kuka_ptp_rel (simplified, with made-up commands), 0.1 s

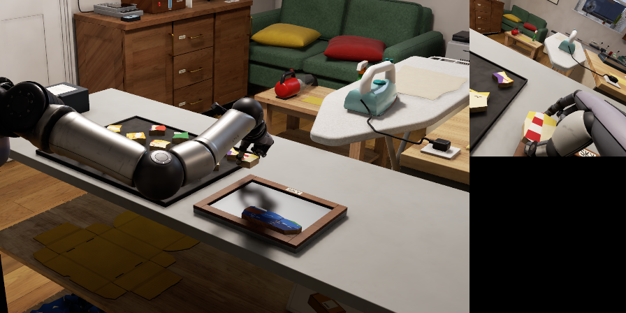R joints 143 110 48 93 -96 -57 23, 442 -491 923, 20 36 -91, 87 -48 0, 28, tips 12 9 105, 12 63 105, 5 38 53, -8 36 48. Torso joints 741. Base. Camera -914 -849 1522, 88 26 -39, 29 -96 3

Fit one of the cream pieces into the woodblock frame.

PTP_REL {A1 -0.08, A2 0.51, A3 1.94, A4 -4.07, A5 1.55, A6 -1.60, A7 -4.75}
GRIP(13.3)
